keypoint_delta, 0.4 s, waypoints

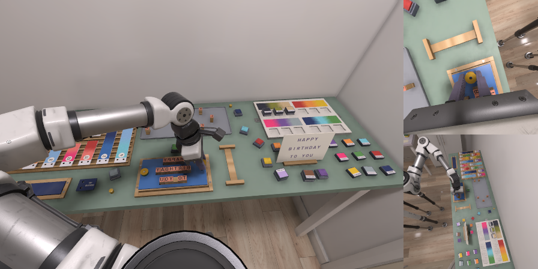R 1 502 337, 26 96 -1, -1 -1 -100, 25. Base. Head -13 48. Camera 570, 0 74 67, 100 0 0

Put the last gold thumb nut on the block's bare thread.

R499510500500500487501500512 B500500500
